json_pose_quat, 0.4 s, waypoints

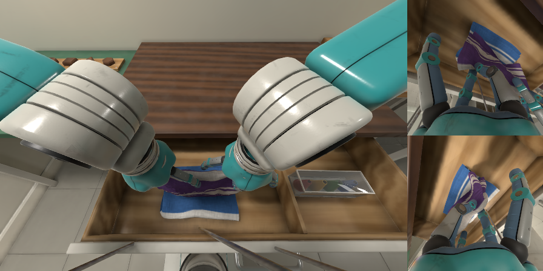R 243 -76 860, 9 -2 -100, -96 26 -10, 0, tips 0 -3 125, 75 0 122, 0 9 127, -75 0 122. L 244 85 857, 9 -3 -100, 96 -25 10, 0, tips 0 7 125, 75 0 122, 0 -4 127, -75 0 122. Base. Head -1 56. Camera 147 -1 1157, 56 -1 -83, -1 -100 0
{"right": {"position": [0.243, -0.076, 0.860], "rotation": [0.030, -0.607, 0.794, -0.037], "gripper": 0.000, "thumb": [0.000, -0.003, 0.125], "index": [0.075, 0.000, 0.122], "middle": [0.000, 0.009, 0.127], "ring": [-0.075, 0.000, 0.122]}, "left": {"position": [0.244, 0.085, 0.857], "rotation": [0.040, 0.791, 0.609, 0.026], "gripper": 0.000, "thumb": [0.000, 0.007, 0.125], "index": [0.075, 0.000, 0.122], "middle": [0.000, -0.004, 0.127], "ring": [-0.075, 0.000, 0.122]}, "base": [0.000, 0.000, 0.000], "head": [-0.011, 0.974]}

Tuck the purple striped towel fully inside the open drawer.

{"right": {"position": [0.300, -0.078, 0.872], "rotation": [0.097, -0.599, 0.785, -0.127], "thumb": [0.000, 0.029, 0.096], "index": [0.076, 0.000, 0.121], "middle": [0.000, -0.037, 0.079]}, "left": {"position": [0.301, 0.084, 0.869], "rotation": [0.129, 0.783, 0.602, 0.095], "thumb": [0.000, -0.027, 0.096], "index": [0.076, 0.000, 0.122], "middle": [0.000, 0.045, 0.078]}}
